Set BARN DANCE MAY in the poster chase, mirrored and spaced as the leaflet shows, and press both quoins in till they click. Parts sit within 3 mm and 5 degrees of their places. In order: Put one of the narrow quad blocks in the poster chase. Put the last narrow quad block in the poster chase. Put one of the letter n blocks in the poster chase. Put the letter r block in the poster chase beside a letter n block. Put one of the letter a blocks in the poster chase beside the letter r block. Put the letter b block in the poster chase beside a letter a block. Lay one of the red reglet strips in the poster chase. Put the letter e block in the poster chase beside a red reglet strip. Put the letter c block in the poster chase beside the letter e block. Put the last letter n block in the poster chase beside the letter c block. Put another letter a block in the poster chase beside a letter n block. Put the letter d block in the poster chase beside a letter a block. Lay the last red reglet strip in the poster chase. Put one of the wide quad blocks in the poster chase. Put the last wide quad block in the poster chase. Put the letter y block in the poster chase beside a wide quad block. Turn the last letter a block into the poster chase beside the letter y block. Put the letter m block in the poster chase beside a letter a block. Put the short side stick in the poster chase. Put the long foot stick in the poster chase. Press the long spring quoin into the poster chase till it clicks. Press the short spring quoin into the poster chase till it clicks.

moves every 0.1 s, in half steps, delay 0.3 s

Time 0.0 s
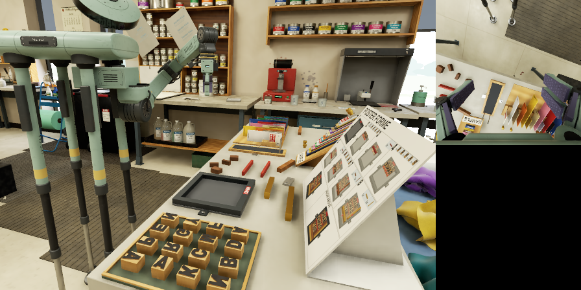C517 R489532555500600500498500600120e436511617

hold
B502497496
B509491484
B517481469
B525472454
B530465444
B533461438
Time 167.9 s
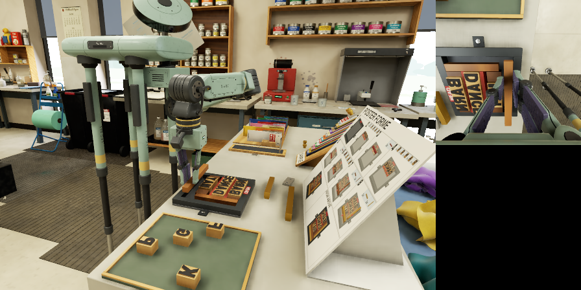C517 R482576424502600505405500531016e526517499

R503512500
R503522500501500498500
R503524500
R500518497
R498510496
R499504494
R500502497496500502500
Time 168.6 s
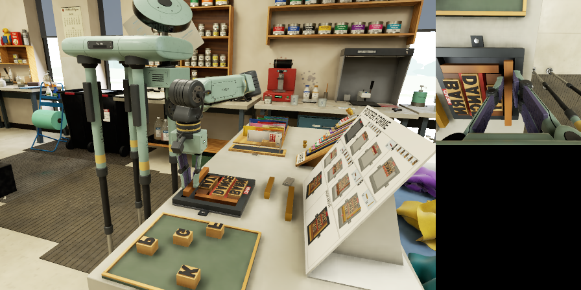C517 R483579424502600506405500531016e526518499

R500502500493500502500
R500506503490500503500
R503508502493500502500
R510506500496500502500
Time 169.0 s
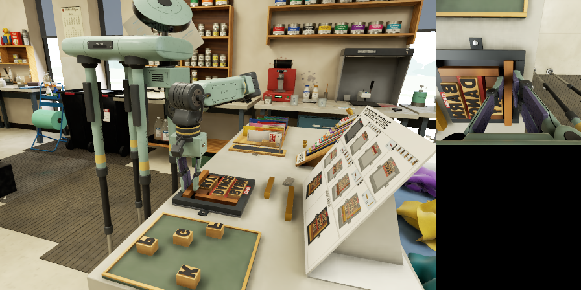C517 R482581423502600505405500531016e526519498

R516502495
R516500495
R512500497
hold
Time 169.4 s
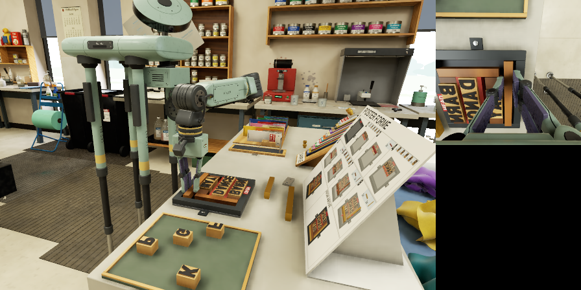C517 R483582423500600500405500531016e529520501

R503502500500500500510
R503502500500500500504
hold
hold
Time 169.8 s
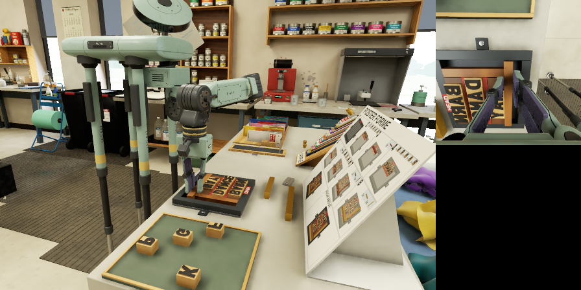C517 R486582422500600500405500531016e529520502

hold
hold
R500488500
R500474500500500500507
R508462499
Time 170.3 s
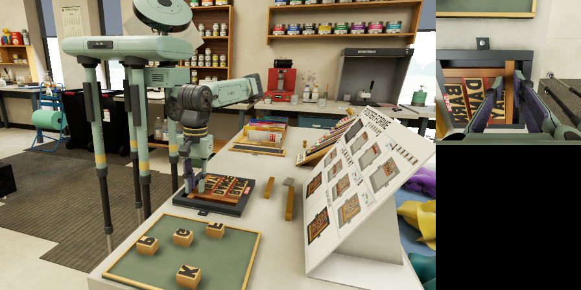C517 R486582422500600500405500531020e530520502

R521458498
R549464494
R580472490
R610484487
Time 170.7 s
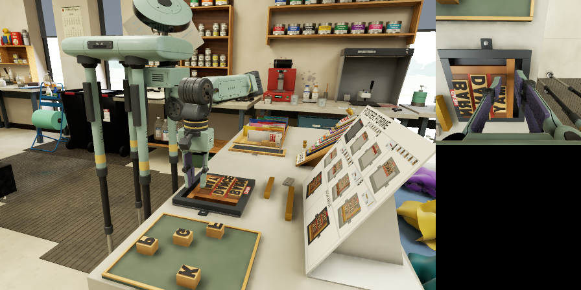C517 R487576422500600500405500531028e529519502

R628492485
R635498483
R636500484501498498500
R636502484
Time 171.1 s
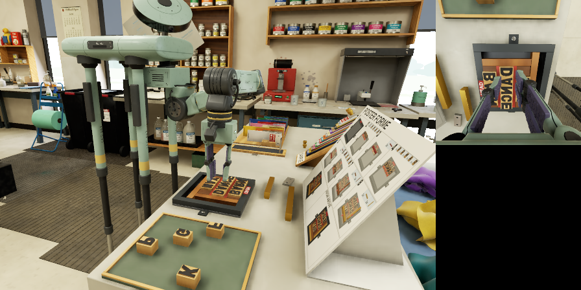C517 R505571420500600500405500531028e531518506

R632504483
R621510485
R600516487
R566522492
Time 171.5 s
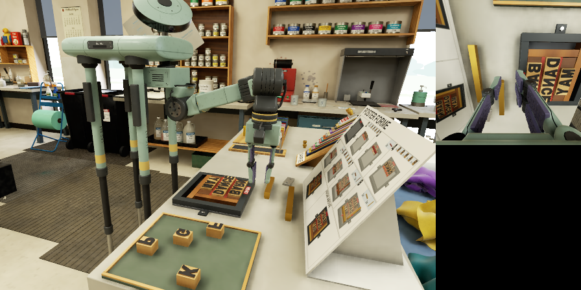C517 R534571417499600501405499530028e533521506

R534524495
R512516497
hold
R498500499498500499500
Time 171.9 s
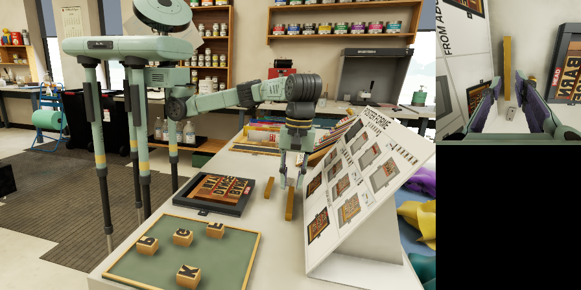C517 R552575415499600501405499530028e531525502

hold
hold
hold
hold
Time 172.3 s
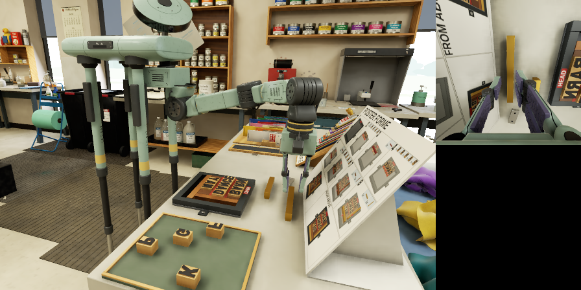C517 R553576415500600500405500530028e531526501

hold
R498500499
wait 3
R497506498
R495510496
R494512498
R494514498
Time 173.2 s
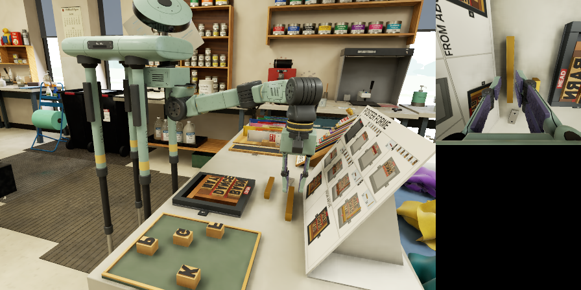C517 R552576414500600500405500530028e531526502

R496520499
R498526499
R502522501
R502516501
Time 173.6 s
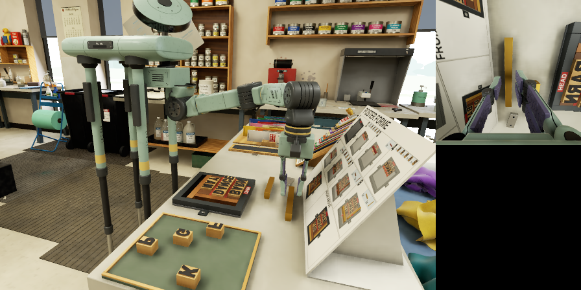C517 R551579414500600500405500530028e532527502

R500508500
R500504500
hold
R500500500500498500479
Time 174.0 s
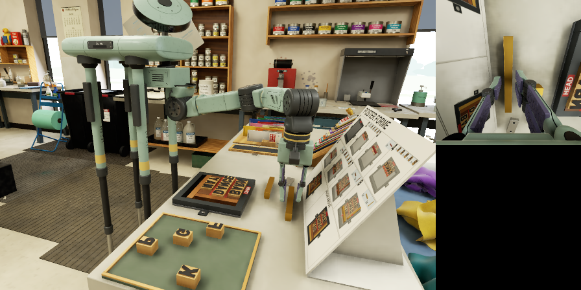C517 R551583414500600500405500530027e533529502

hold
R500500500500500500500
hold
hold
hold
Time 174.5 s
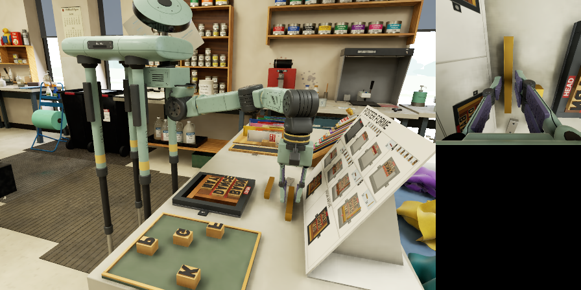C517 R551583414500600500404500529022e533529502

hold
hold
hold
hold
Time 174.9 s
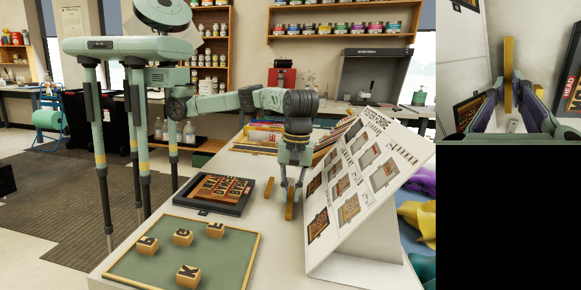C517 R551583414500600500404500530016e533529502

R500482500
R500464500
R492450501
R479448504502500501500
R455456514502500504500
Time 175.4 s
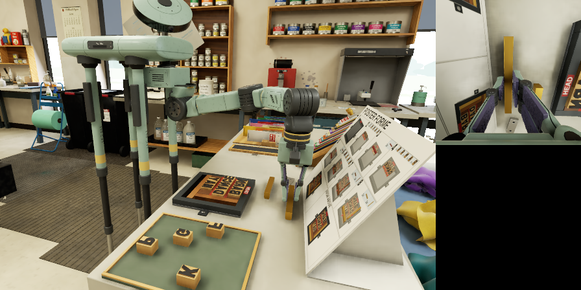C517 R551581414500600500404500530016e532529502

R427468521504500508500
R399480532506500509500
R378488537506502512500
R366494540508502513500
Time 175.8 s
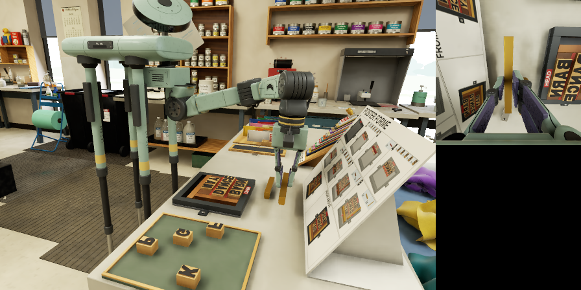C517 R544572416499600501405498530016e532524503

R366496540509502514500
R365500541509500514500
R365500541508500513500
R375502537508500513500
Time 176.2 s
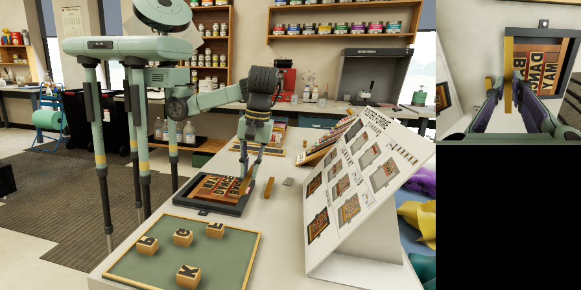C517 R520570423491599505405490530016e534521509

R392506532506500512500
R426512522506500509500
R458514513
R482510504
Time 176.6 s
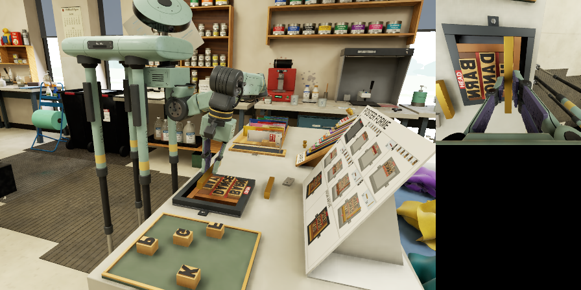C517 R494570431483598510406481530016e535520510

hold
hold
hold
hold
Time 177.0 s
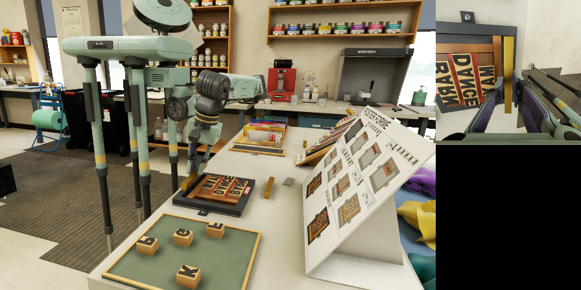C517 R486573433481597512407478529016e534522508

R500510500
R500520500
R500524500499500502500
R500518500
R500508497
R499502492497500500500
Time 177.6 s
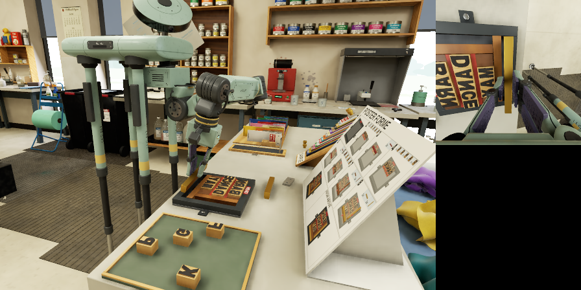C517 R486575433480597512407478529016e535523508

R499502494494500501500
R500504500492500501500
R504502501493500500500
R506500499495500494500
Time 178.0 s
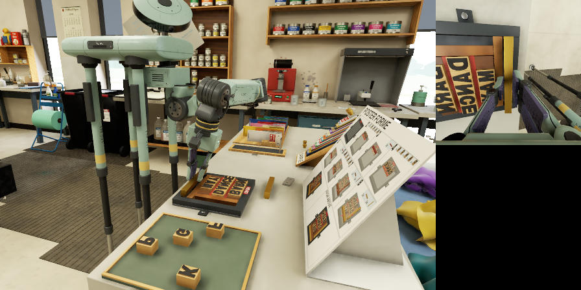C517 R485577433480597511407477530016e535524508

R502502501493500480500
R495504504490500470500
R492508504490500473500
R493512502496498482500
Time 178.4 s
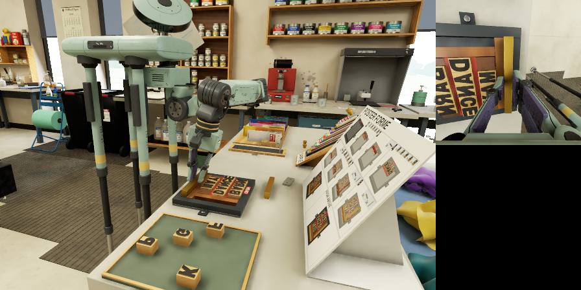C517 R486578433481598506407480531016e536524510

R493510502499498492500
R492504504
hold
hold
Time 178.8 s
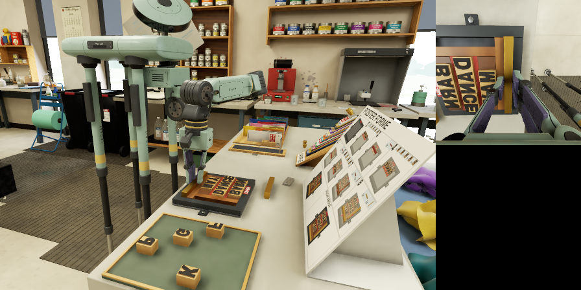C517 R485580433499600500405499531016e534518510

hold
R496508502
R496516502
R496520502
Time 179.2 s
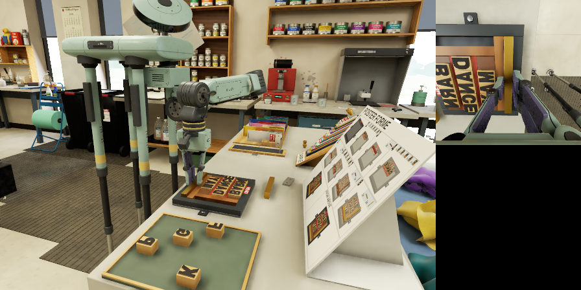C517 R485581433501600500405501531016e533518509

R496526502
R496528502
R496526502
R499514502
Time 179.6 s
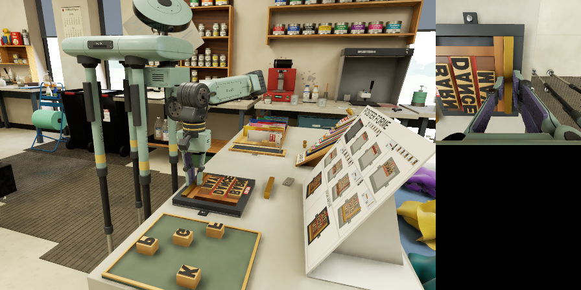C517 R485581433501600499405501531016e534518509

R499502502
R500500500
hold
R499500502502500501500
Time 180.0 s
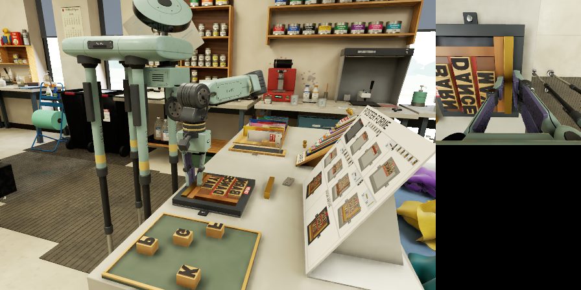C517 R485582433501600499405501531016e534518509

hold
hold
R500496500
R500494500
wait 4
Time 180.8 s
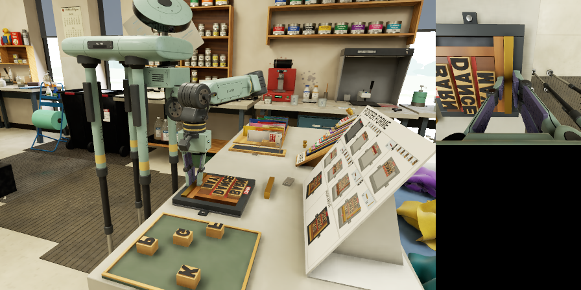C517 R485582433500600500405500531016e534518509

hold
R500496500
R500500500500500500510
R500502500500500500505
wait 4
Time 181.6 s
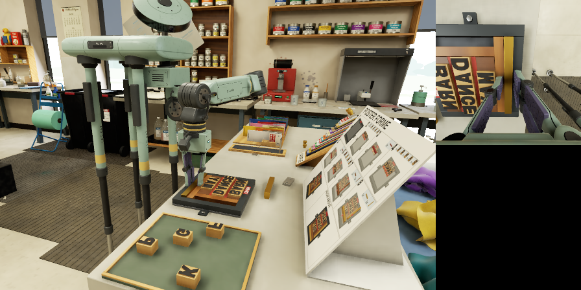C517 R485582433500600500405500531021e534518509

R502488501
R502474501500500500507
R507464500
R516462502
R540466503
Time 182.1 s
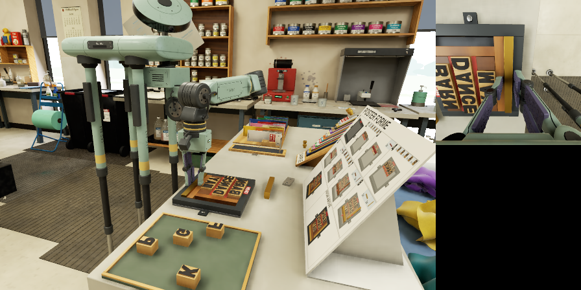C517 R485580433500600500405500531021e534518510

R566472504
R595482506
R612492506
R621498508
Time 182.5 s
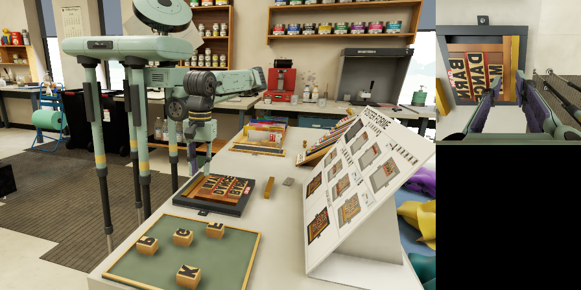C517 R490573434500600500405500531028e534515512

R626500509
R623502509
R621504508501498498500
R604510508
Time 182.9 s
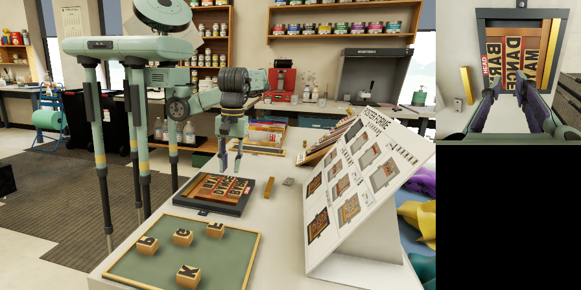C517 R514571435499600500405500531028e539517521

R585516506
R553522502
R527522500
R508514499
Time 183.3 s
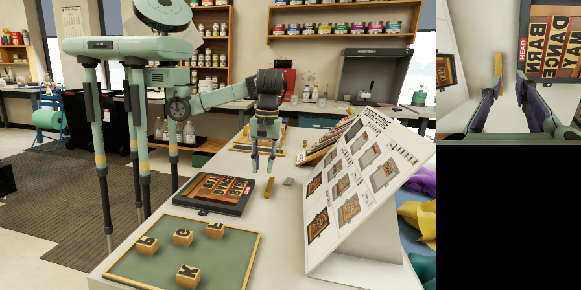C517 R537572437499600500405499530028e542520526

hold
hold
hold
hold
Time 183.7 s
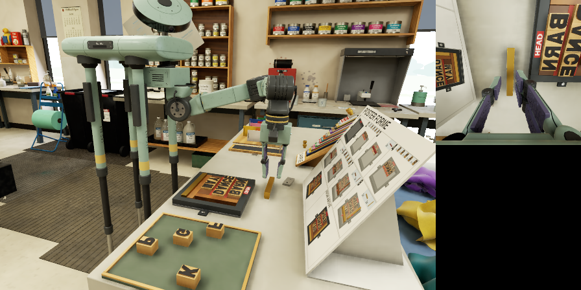C517 R543576437500600500405500530028e543522527

R497504500
R494510498
R494514498
R494514498500502500500
R496518499
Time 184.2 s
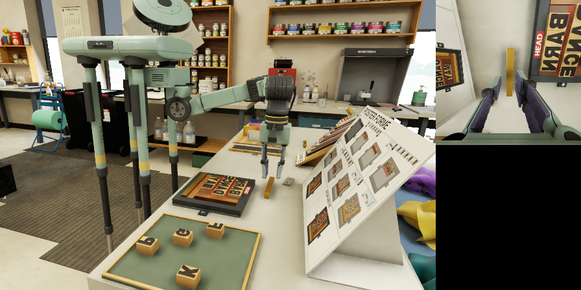C517 R542576437500600500405500530028e543522527

R497524500
R500524500
R500518500
R500508500
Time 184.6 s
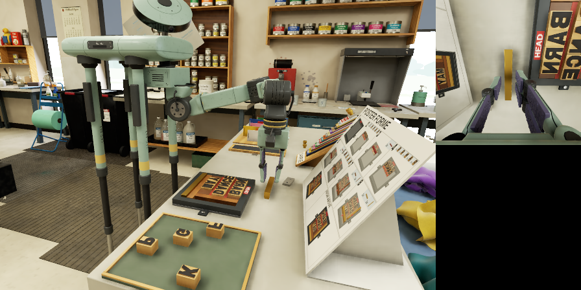C517 R541580437500600500405500531028e543524527

hold
hold
R500500500500500500479
hold
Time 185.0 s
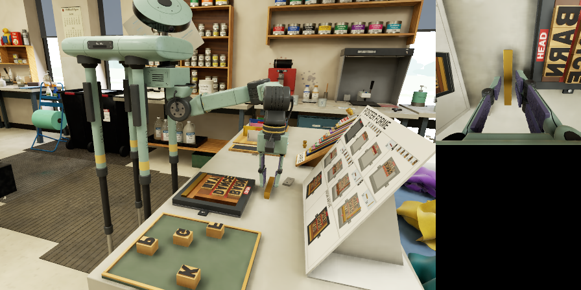C517 R541583437500600500405500531028e544525527

hold
hold
hold
hold
hold
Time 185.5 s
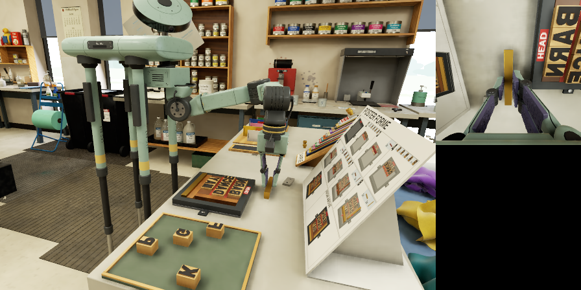C517 R541583437500600500405500531016e544525527

hold
hold
hold
R500482500
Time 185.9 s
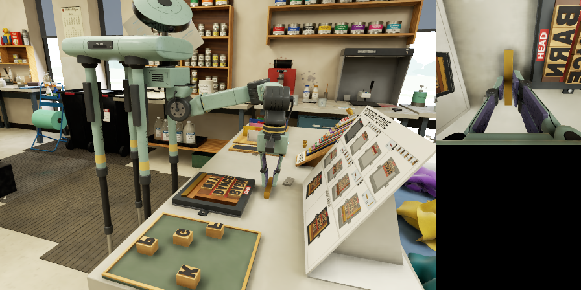C517 R541583437500600500405500531016e544525527

R500464500500498500500
R495450496499494502500
R486448492499486502500
R470456480499468504500
R451466469500448507500
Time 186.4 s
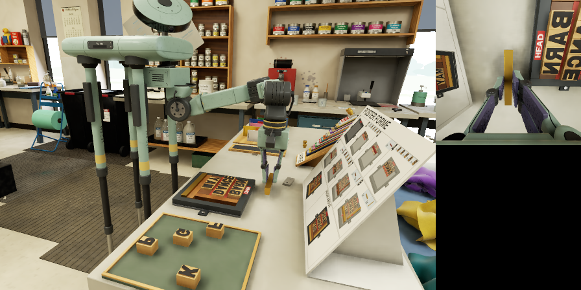C517 R541578437500600500405500530016e543524527

R432480457497428510500
R421492452494416511500
R415496450493410512500
R415498447490408513500
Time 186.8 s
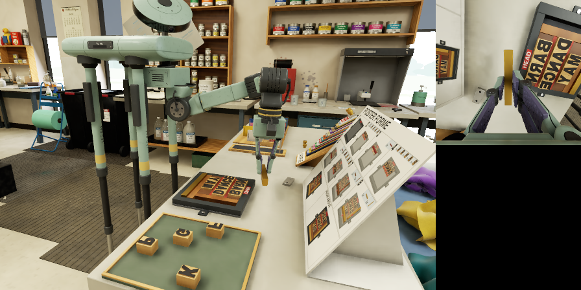C517 R534570432496600499400496503016e541519523

R413500446487406510500e491504476
R418500449487408508500e490506473
R425504454488418506500e488510469
R435506459489430504500e484504468
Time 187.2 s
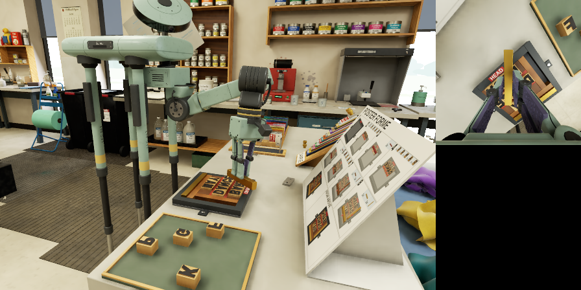C517 R516570421492599489419487442016e537516517

R459512472492452501500e488502476
R478514486496472499500
R491510496
hold
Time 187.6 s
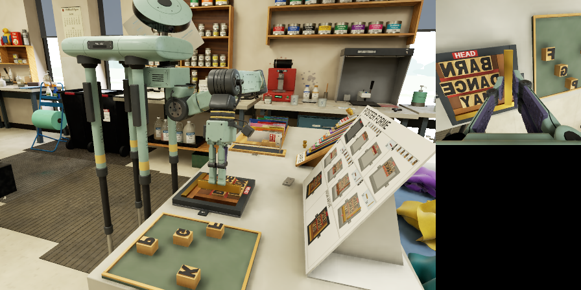C517 R501571412498598478462479410016e534518511

R500500500499500502500
hold
hold
hold
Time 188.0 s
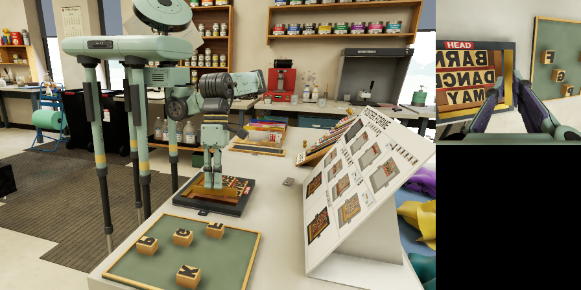C517 R500573411500597477469478408016e533517509

R501508498
R501518498
R501522498
R500516500502500501500
R497510500
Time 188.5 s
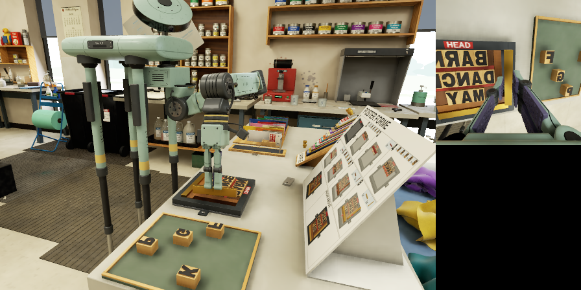C517 R500573411499597476469477408016e533518509

R496504502500500503500
R497504500502500507500
R502504501504502511500
R503504502507502508500
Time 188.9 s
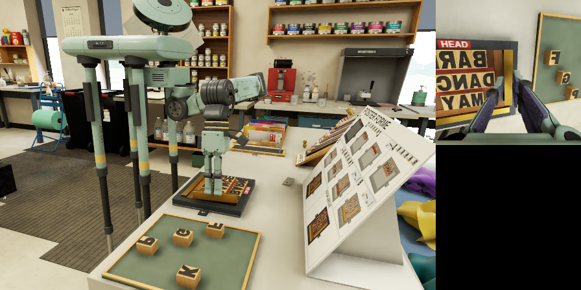C517 R500577410499597477469478407016e534520508

R504500505510500500500
R502502501520500493500
R499504494527500490500
R497510490526500492500
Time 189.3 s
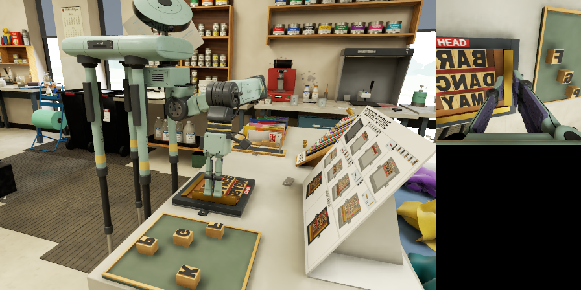C517 R500578411494598479470478407016e534522508

R497514490518500493500
R498510493508500496500
R498502493
hold
